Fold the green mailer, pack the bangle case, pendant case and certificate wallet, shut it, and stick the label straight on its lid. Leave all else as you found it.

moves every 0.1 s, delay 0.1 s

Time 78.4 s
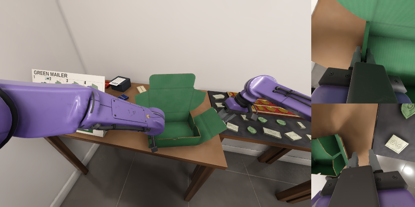C539 R580605352470595512595529507040e629557268 L493617347487583554599512506016e455518272

R457485498499500515524
R454495498499500516500
R454504498499500515526e498505507
R458511498499500512500
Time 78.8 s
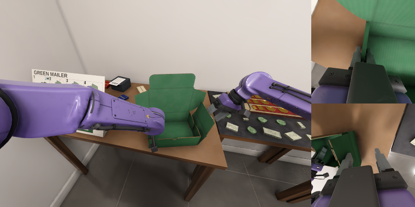C539 R567601351456589511590544506078e627556270 L493617347487583554599512506016e455518272

R463512498500500509503
R467509498503502504500
R468504498507503501476
R469501498510505496500
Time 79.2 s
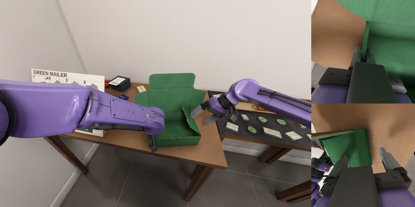C539 R552604350448584514585552506075e626556272 L493616347487583554599512506016e454518271

R474504499511505492478
R484507500511505487500
R493511501511504483491e492484504
R500514501511504481500
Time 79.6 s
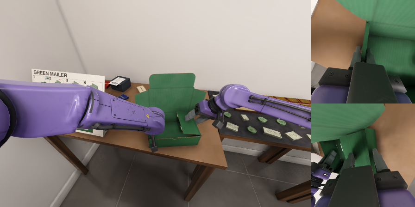C539 R546605350460587529592539507045e624551273 L493616347487583554599512506016e454518272

R501518501510503480500
R502520501510502479500
R502519502510502479500
R503518501510501479500
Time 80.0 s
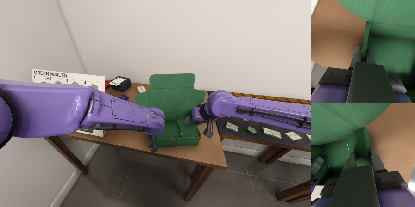C539 R546611350480590540598518507044e621546275 L493617347487583554599512506016e455518272

R505516502510501479500
R510515502511500479500e478482510
R514514502511500481500
R512510502508499487500
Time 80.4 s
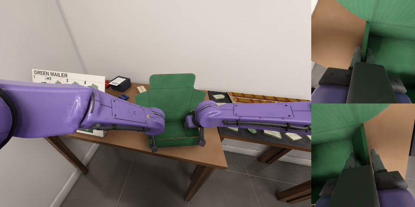C539 R548616350503586551599493507044e612538279 L493617347487583554599512506016e455518272

hold
R505504501500500497460
R505504501499501499460
R506504502499501499464
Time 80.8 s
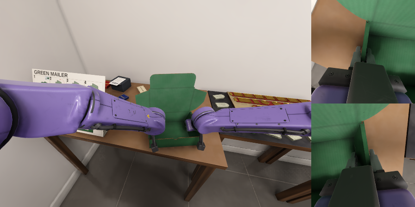C539 R550617350507582556599486508029e610536279 L494616347487583554599512506016e455518272

hold
hold
R500505501
hold
hold
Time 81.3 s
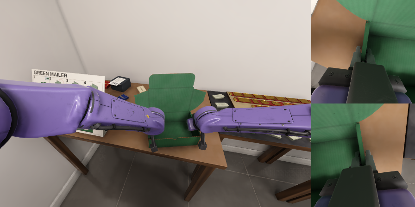C539 R550616351506582556599487508017e611537279 L493617347487583554599512506016e454518272

R501510503499500498504 L499509500499498502505e504504506
R501515506499499500500 L499514500499497500500e503506509
R501518506 L499518500499497500500e503507511
R502520506 L499520500e503508510
R502518505499500498504 L499518501e504508508
